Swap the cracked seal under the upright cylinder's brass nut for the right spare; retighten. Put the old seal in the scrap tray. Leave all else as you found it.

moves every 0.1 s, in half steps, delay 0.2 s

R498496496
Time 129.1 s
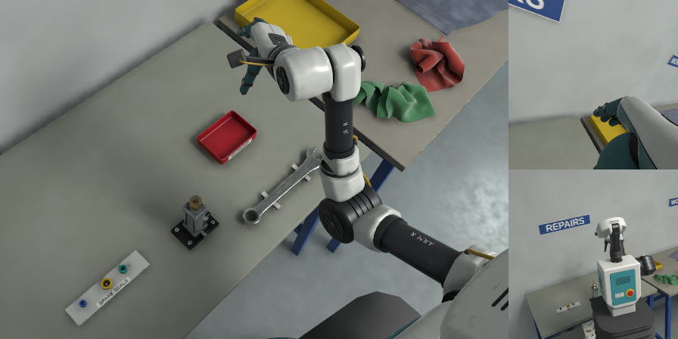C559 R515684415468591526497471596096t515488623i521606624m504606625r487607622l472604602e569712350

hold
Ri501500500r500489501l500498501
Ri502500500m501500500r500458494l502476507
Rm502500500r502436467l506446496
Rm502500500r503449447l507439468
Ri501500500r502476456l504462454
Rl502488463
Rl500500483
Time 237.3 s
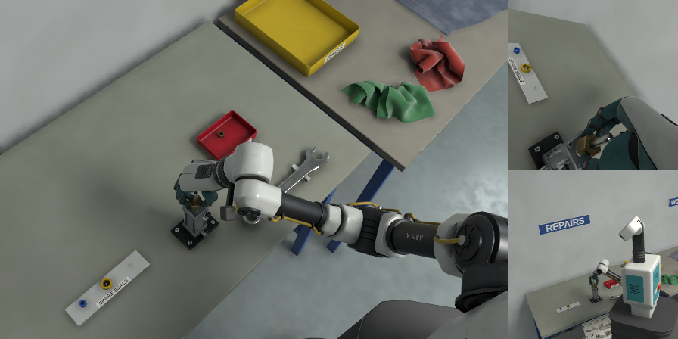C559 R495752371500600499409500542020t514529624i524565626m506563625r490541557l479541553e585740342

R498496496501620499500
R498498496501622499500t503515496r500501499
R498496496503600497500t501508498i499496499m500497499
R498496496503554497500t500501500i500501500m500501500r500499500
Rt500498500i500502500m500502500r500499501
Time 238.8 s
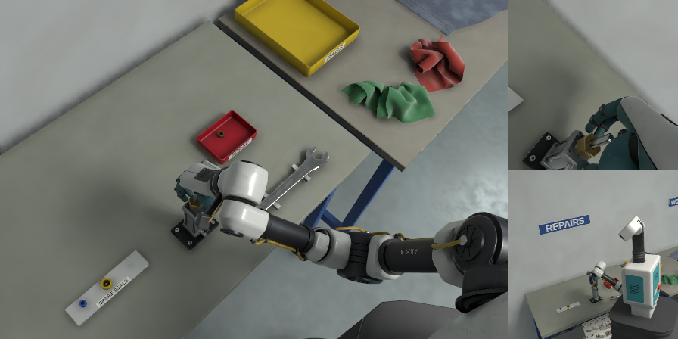C559 R495752371501600501410500543035t515521624i524572626m506571625r490540565l478540557e587739346

R501496499497394500500
R501496499497392500500
R500494500497392500500t500504500i500494500m500496500l501499501
R499494499497392500500
R499494499497396500500t500504500i499494500m500496500
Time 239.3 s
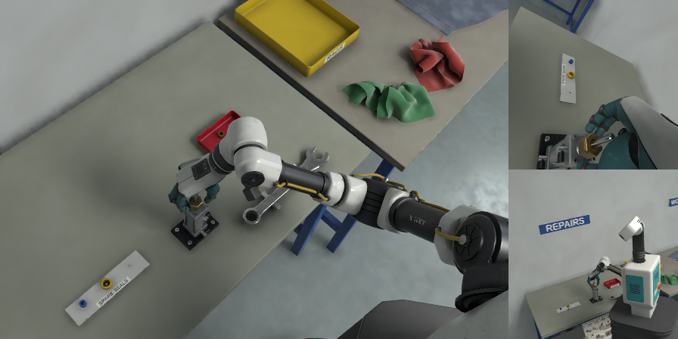C559 R495752371501600501412501452035t515522624i524572626m506571625r490540566l478540559e586726367

R500496497497430500500t500504500i499499500m500501500
R503496497500470500500
R504496498500496500500t500499500i500498499m500500501
R504494498500510500500t500504499i500495499m500496499r500500499l500500499
R501496499500546500500t500506499i500494499m500495499r500500497l500500497
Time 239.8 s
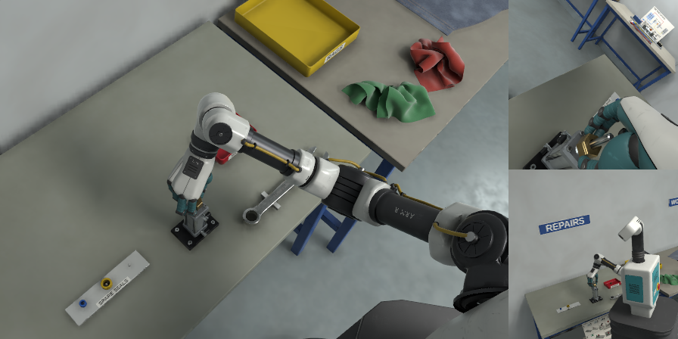C559 R494752371500600500456500410027t515526624i523568626m506569625r490540566l479539560e574721365

R501498499501584499500t500506499l501500497
R501498499501604501500t500506498m500497499r500500497
R503496497501608501500t501507498i499494498r500500497l501501497
R501496499500608503500t501509498i498493498m499495499
R500498497500608503500t501510497i498492497m499494498r500500497
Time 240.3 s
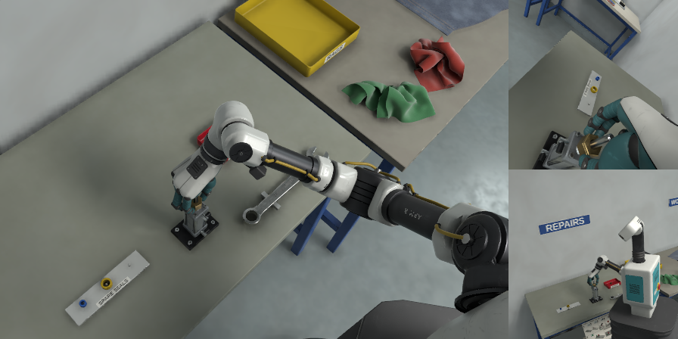C559 R495752371501600500413501451023t515528624i524566626m507566625r490540563l479539557e589728366

R500498497500606500500t501512497i498491498r500500497l500500498
R500496497501604499500t501513497m500494498l500500498
R501496499501604499500t501514496i499490498m500493498r500501497l500500498
R501498499501610499500t501515496l500501498
R501498499501616499500i498490497
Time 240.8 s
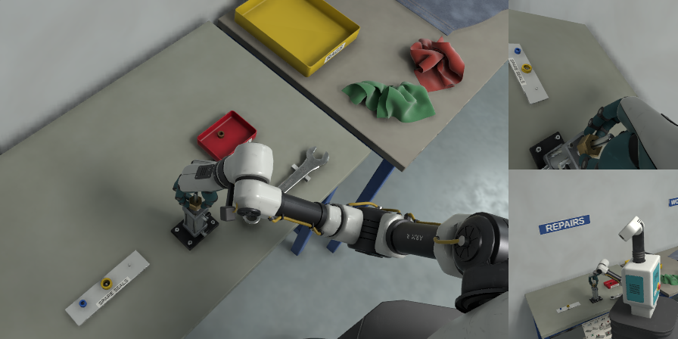C559 R495752371500600499409500542021t516529624i524565626m506565625r490540559l479540553e585740342

R501498499503618497500t500513497r499501499
R501498499503622497500t501515496l500501499
R501496499501600499500t500508498i499495499m500497499r500501500
R503496497501552499500t500501500i501500500m500501500r501499500l500499500
R504496498501516499500t500498500i501502500m500502500l500499501
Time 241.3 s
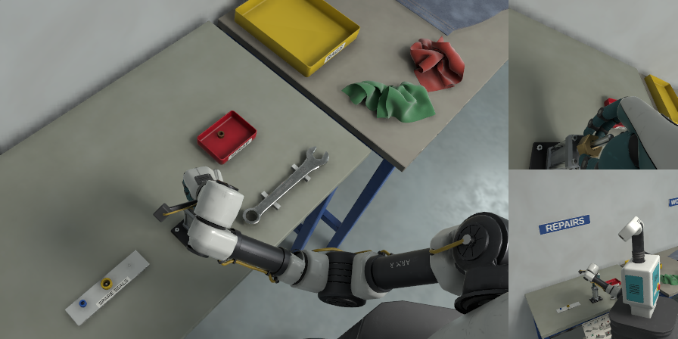C559 R494752371500600499490500600021t515529624i524564625m506565625r490541557l478541551e565736323

R504496498500500500500t501496500i500504500m500504500
R503498497500470500500t500494500i499507500m500506500r500500502l500500502
R501498499500424500500t500494500i499507500m500504500r500499504l500500503
R501498499500390500500t500497500i499504500r499501505l500499503
R503494500501380501500i500501500r499500505l501499505
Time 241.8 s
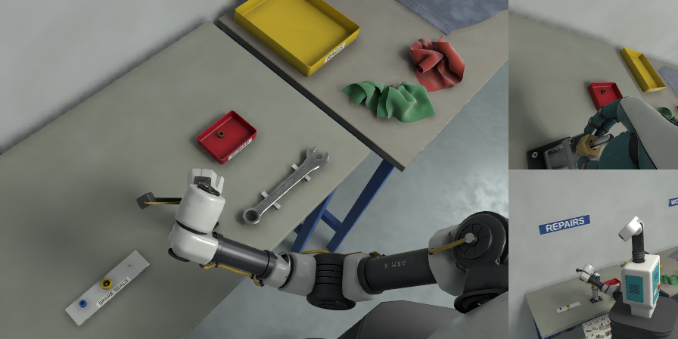C559 R494752371500600499489501599032t515523624i524570626m506571625r491540558l478540552e569738324

R501494499501382501500i500499500
R501494499499388501500r500501503l501499504
R500496497499392501500r500500502l500500502
R501494496499392501500r500500502
R501494496499394501500
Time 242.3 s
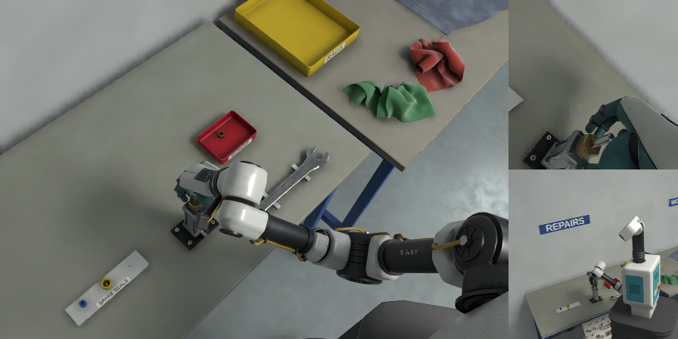C559 R495752371501600500410501543035t516521624i524572626m506571625r490540564l479539559e587739347

R500494497497394500500t499500500
R500496497497392500500
R499494499497390500500t500504500i500494500m501495500
R499494499497390500500
R499494499496398502500t500504500i500494499m500495500
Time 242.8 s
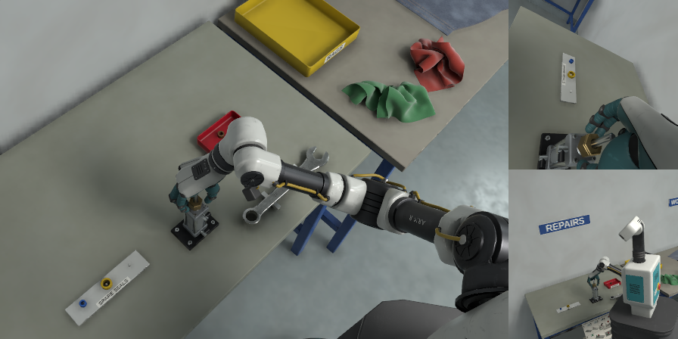C559 R495753371501600501412502452035t515521624i524572626m506571625r490540566l478539559e586726366

R500494497497434503500t500503500i500495499m500495500
R501494496499472501500t500503500i500496500m499500500
R503494497t500503500i500501500m500501500
R504494498t500502500i499499500m500498500
Rt501508498i499496498m500494498r500500498l501500499
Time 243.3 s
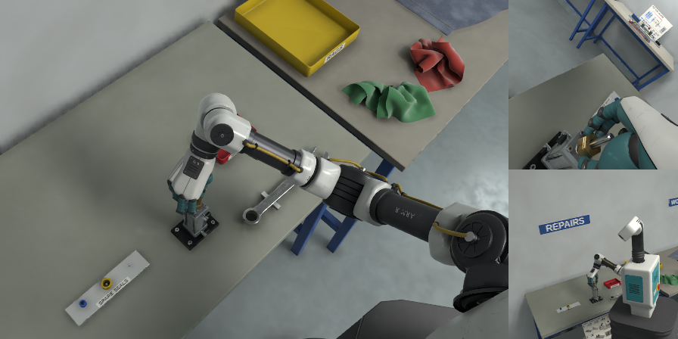C559 R494752371500600500455500411024t515526624i524565626m506566625r490540566l478539559e574722365

R501496499500524500500t502514496i499491498m500490497r500500497l501500497
R501496499501566499500
R504496498503596500500t501511497i499494498m500494498r500500497
R505496497501608501500t501512497i499494498r500500497l501500498
R503496497500610503500t502514496i498492497m500493497l501500498
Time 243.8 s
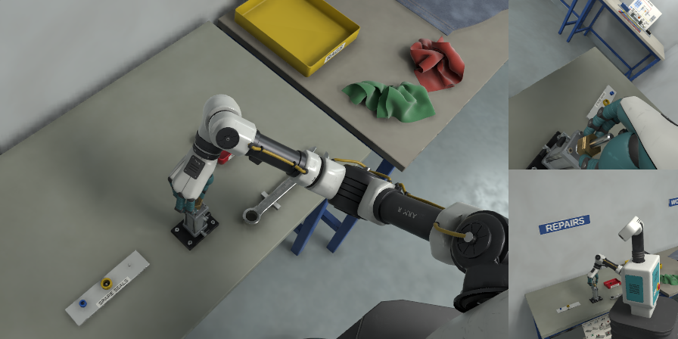C559 R494752371501600500430501428021t515528624i524564625m506564625r490540563l479539557e584725367

R501496496499608501500r500500497l500500498
R501496496500606500500l500500498
R501496496503606500500r500501497l500500498
R501496496503606500500
R501496496501606499500i499492498l500501498
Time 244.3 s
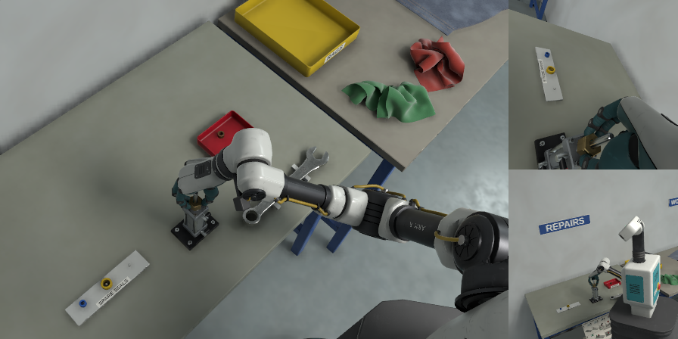C559 R495752371500600499401500515021t515529624i524565625m506564625r490540559l479539554e589738351

R500496497501612499500
R500496497501616499500t503514496r500501499
R500496497501622499500
R500496497501616499500t502511497i499494498m499495498l500501500
R500494497503578497500t500504499i500498499m500498499
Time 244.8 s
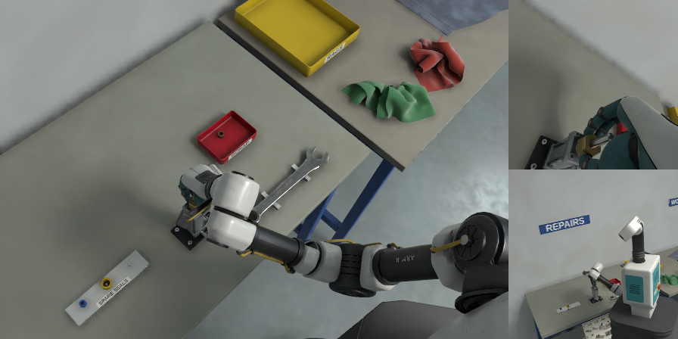C559 R495752371499600499459501591021t515528624i524564625m506564625r490541557l479540551e571739326

R500494497501534499500t500499500i500501500m500501500r500499501l500499500
Rt500497500i500504500m501504500l500499500
R501496496500490500500t501496500i500506500m500505500
R501496496501448499500t501495500i500506500m500507500r500500502l501499503
R503498497501404499500t501497500r500500506
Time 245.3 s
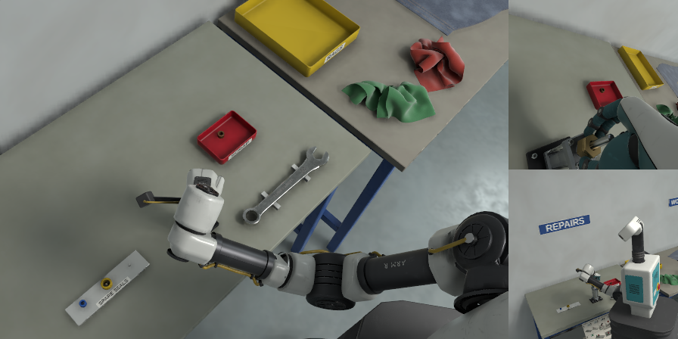C559 R495752371500600500503500600026t514525624i524566625m507566625r491541558l478540551e564735323

R504496498500382500500l500501505
R503496500500378500500r500499503l500500505
R501496499500384500500r499500502
R501496499499390501500r499500502
R501496496499394501500r500500502l500500501
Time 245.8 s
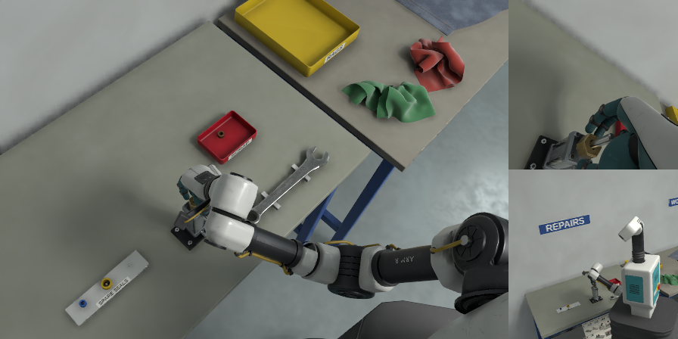C559 R495752371501600500426500567035t515521624i524571625m506572625r491540563l479540558e582741338

R501496496499396501500r500500502
R500496497497396500500
R501496499499394499500
R500496500497392500500t500503500i499498500m500497500
R500496500497390500500t500506501i500495501m500495501
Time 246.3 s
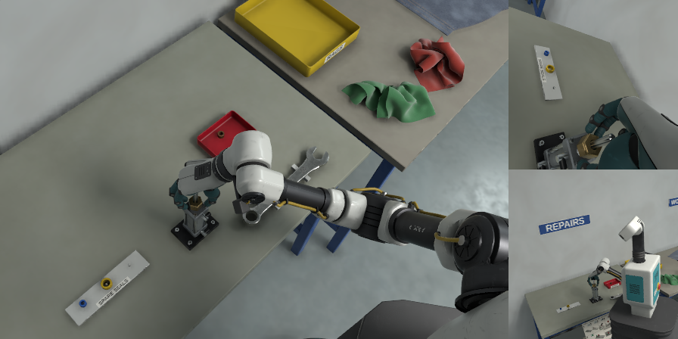C559 R495752371501600501402501479035t515521624i524571625m506572625r490540566l478539559e590730363

R500496500497390500500t500505499i499499500m500498499r500500499
R500494497497412500500t500504500i500496500m500495500r500501500
R501494496497456500500t500504500i500499500m500500499r500500501
R503494497t500499501i500501501m500501501r500500501
Rt500503499i500499499m500500499r500500499
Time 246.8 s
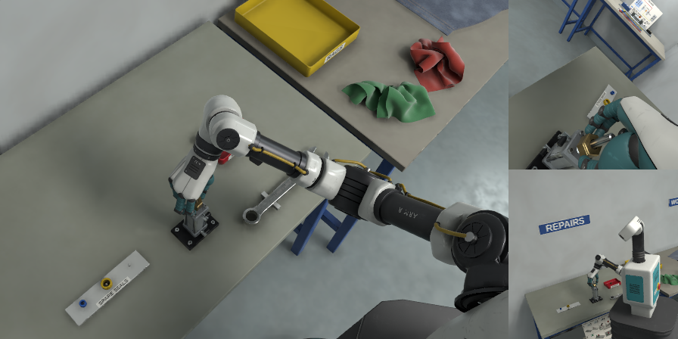C559 R494752371500600500452500412026t515527624i524568625m506567625r490540566l478539559e574722365

Rt500506498i499497499m500498499r500500497l501500497
Rt500510498i499494499m500494499
R500496497501516501500t501511497i499493499m500493499r500500497
R500498497503558500500t501517495i499491498m500491498r500500497l501501498
R501498499501594499500t502522492i499489497m499490496r500500497l501501498
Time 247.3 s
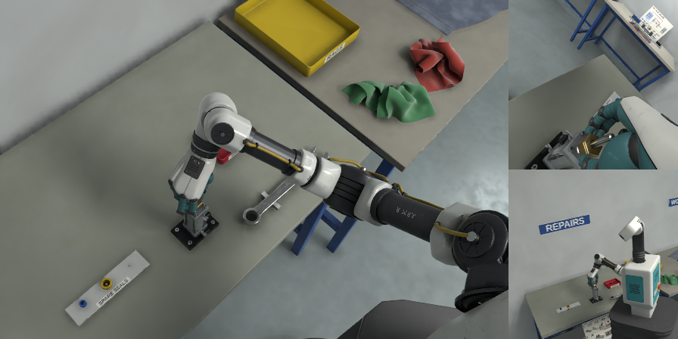C559 R495752371500600500453500412022t516529624i523566625m506566625r490540564l479539557e575722366

R501498499500608500500t501525491i498488497m499489496r500500497l500500498
R501498499500610503500t502529488i498486495m499487494r500500497l500500498
R500496497500596503500t502530488i498485495m499486494l500500498
R500496497501584501500r500501497l500501498
R499496499501574499500l500501498
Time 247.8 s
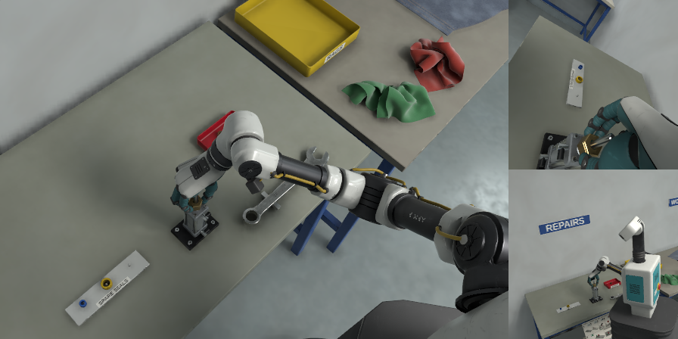C559 R495752371500600500403500475020t515530623i524565625m506565625r490540559l479540553e591731362

R500496500501572499500
R500496503503572500500t507530487i497488496m500484493r500501499l500501499
R500496503503574500500
R502496504501574499500t511530487i497489496r499502499
R502496504501572499500
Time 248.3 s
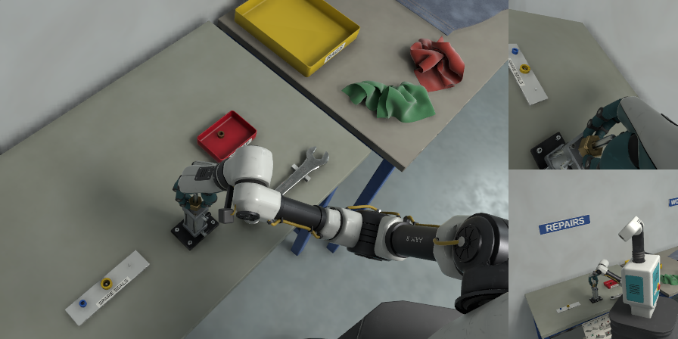C559 R494752370499600499408500539019t510530623i524562625m506567625r490541557l478541551e586740343

R503498500500478500500t515530487m499482492
hold
Rt516531487i498492497
Ri497489496
R500496497501500499500
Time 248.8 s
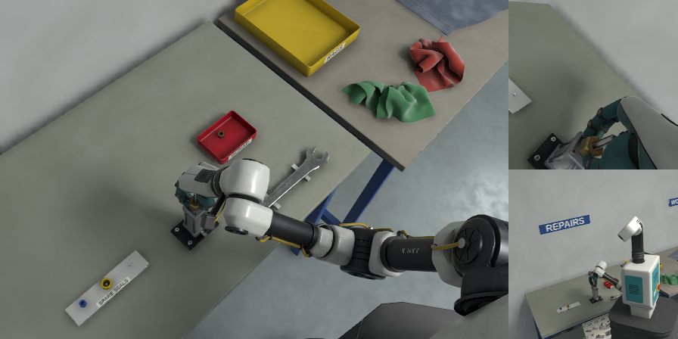C559 R494752370499600499413499548019t512531623i524563625m507567625r490543556l478542551e586740342

R501496499t506517495i498493498m499490497
R503496503501498499500t501502500i500499500m500499500
R504496504500496500500t500498500i501502500m500502500
R504498501500496500500t500497500i500504500m500504500
R503498500500496500500t500490500i500509500m500509500r500499502l500499501
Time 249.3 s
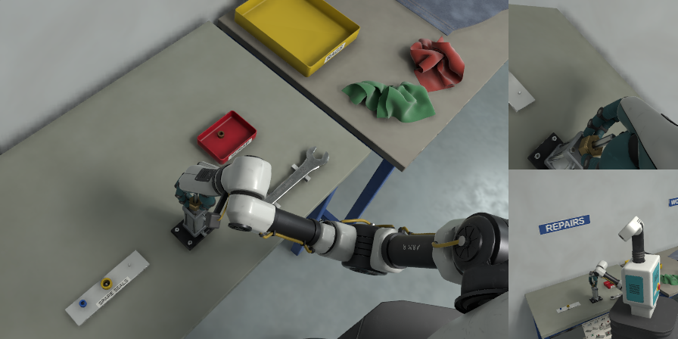C559 R494752370499600499412500547021t513529624i525563625m507568625r490543556l478542551e586740343

R503498500501496499500t501487500i500512500m500511500r500499504l500498504
R501488499i499513500m499510500l500499503
R500466500500498500500t502488500i499512500m499509500r500499506l501499505
R499438501500500500500m499505500
R500414500501504499500r500499505l500500503
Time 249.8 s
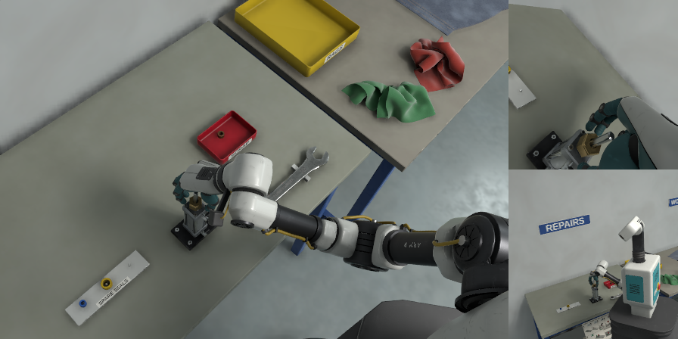C559 R495751371499600499410500544048t514516624i525579625m507580625r490541560l478540554e586739345

R507406493506506505500t500492500i500507500m500507500r500500502l500500502
R523412483514506520500t500482500i500518500m500518500r500500502
R540434474522504533500t500480499i500520499m500521500
R552460469525502544500t500485499l501500501
R558480466527500548500
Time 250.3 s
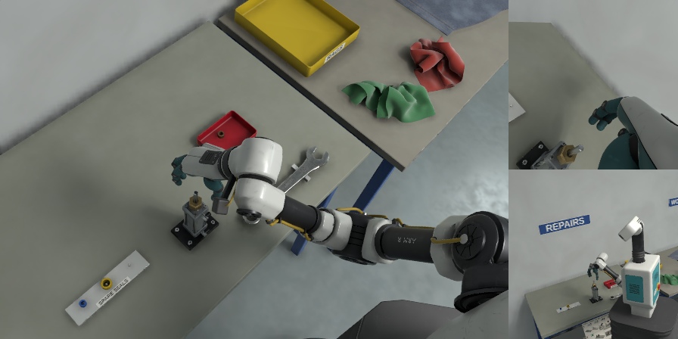C559 R497731370490599506413488547083t515498624i524597626m506596626r490540565l478540558e584739345

R558490466527500551500
R555492466528500552500l500499501
R552492469528500549500
R547494472525498544500
R537496477520498534500
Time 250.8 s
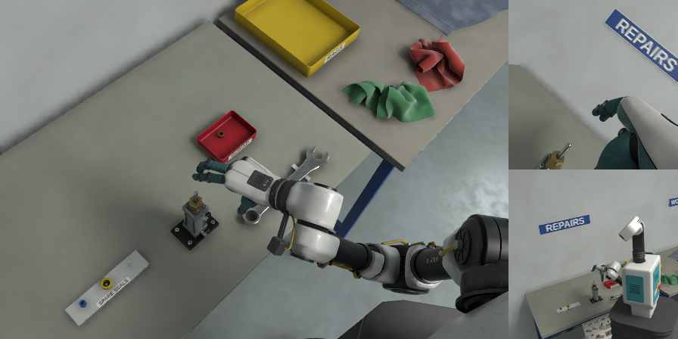C559 R510725363450582529428442540096t515488623i524605624m506606625r490540566l479539560e618747328

R523500480514496523500
hold
R498502493
hold
R496498496500500500500
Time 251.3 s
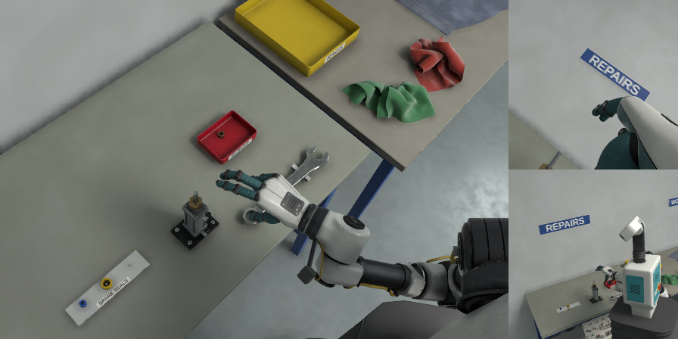C559 R516724360433565537443424530096t515488623i524605624m506606625r490540566l478539560e634743326

hold
hold
hold
hold
hold
R498498496
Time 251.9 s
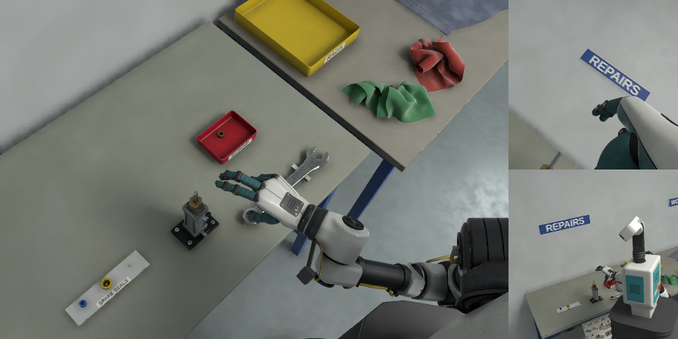C559 R516724360433565537443424530096t515488623i524605624m506606625r490540566l478539560e634743326

hold
hold
hold
hold
hold
hold
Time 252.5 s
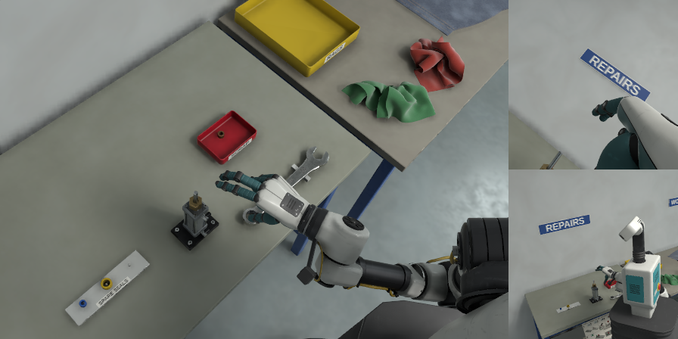C559 R516724360433565537443424530096t515488623i524605624m506606625r490540566l478539560e634743326

hold
hold
hold
hold
hold
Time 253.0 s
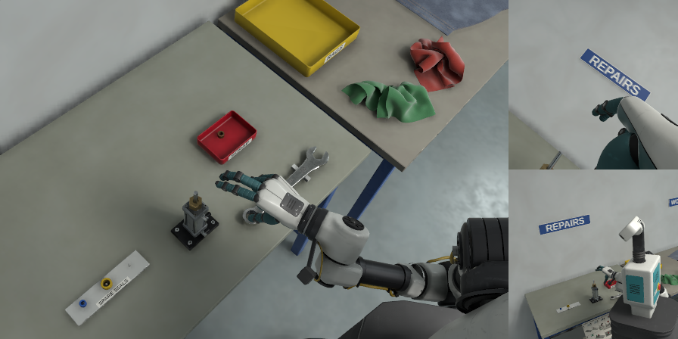C559 R516724360433565537443424530096t515488623i524605624m506606625r490540566l478539560e634743326

done
